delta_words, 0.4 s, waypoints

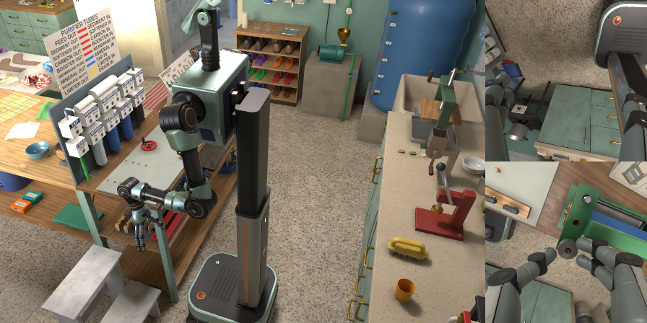R -246 1053 1996, 0 100 0, -16 0 99, 23, tips 0 -20 145, 12 20 147, -12 20 146. L -384 1216 1034, 29 92 -28, 38 16 91, 126, tips 0 75 145, 12 -74 147, -12 -74 147. Base. Camera 1293, -1 62 78, 100 1 0

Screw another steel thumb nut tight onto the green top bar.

R right 2 up 1 away 2 ccw 53 close 1t500501500i500499499m500500500 L right 0 B500500500
